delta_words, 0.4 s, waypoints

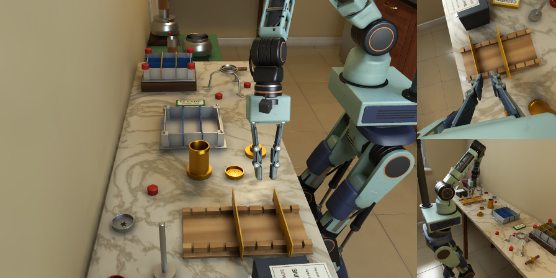R 148 576 788, 2 94 -35, -100 0 -6, 22. Base. Camera 704, 1 53 85, 100 -1 0

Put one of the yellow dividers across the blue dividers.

R right 34 down 24 near 61 tipnear 2 B501501500
